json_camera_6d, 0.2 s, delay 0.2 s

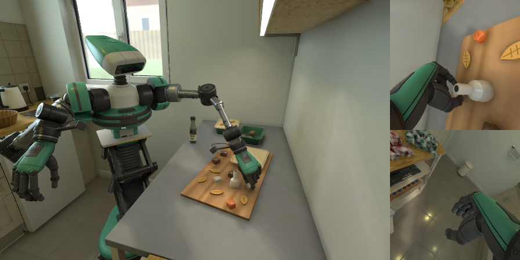R -423 172 562, 0 93 36, -10 36 -93, 40, tips 15 19 124, 21 74 125, 4 74 126, -12 75 122, -27 77 109. L 226 224 818, 28 86 43, -29 -35 89, 14, tips 15 -27 124, 15 -68 125, 6 -44 67, -9 -40 60, -21 -40 54. Base. Camera 540, 0 -93 -36
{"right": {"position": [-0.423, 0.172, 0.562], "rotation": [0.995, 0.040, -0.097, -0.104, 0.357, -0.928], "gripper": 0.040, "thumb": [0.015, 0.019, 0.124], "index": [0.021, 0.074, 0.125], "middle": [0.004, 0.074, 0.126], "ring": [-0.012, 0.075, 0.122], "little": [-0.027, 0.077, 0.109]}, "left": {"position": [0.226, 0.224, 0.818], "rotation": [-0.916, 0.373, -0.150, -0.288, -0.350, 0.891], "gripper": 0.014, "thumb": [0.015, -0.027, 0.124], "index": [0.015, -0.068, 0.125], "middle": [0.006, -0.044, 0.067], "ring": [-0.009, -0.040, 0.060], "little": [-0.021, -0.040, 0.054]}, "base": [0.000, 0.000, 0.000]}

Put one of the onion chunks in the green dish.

{"right": {"position": [-0.424, 0.172, 0.562], "rotation": [0.995, 0.040, -0.097, -0.104, 0.357, -0.928], "gripper": 0.040, "thumb": [0.015, 0.019, 0.124], "index": [0.021, 0.074, 0.126], "middle": [0.004, 0.074, 0.126], "ring": [-0.012, 0.075, 0.121], "little": [-0.028, 0.077, 0.109]}, "left": {"position": [0.231, 0.173, 0.825], "rotation": [-0.925, 0.361, -0.120, -0.254, -0.352, 0.901], "gripper": 0.000, "thumb": [0.015, -0.033, 0.123], "index": [0.016, -0.062, 0.124], "middle": [0.006, -0.045, 0.065], "ring": [-0.010, -0.042, 0.058], "little": [-0.021, -0.042, 0.052]}, "base": [0.000, 0.000, -0.001]}
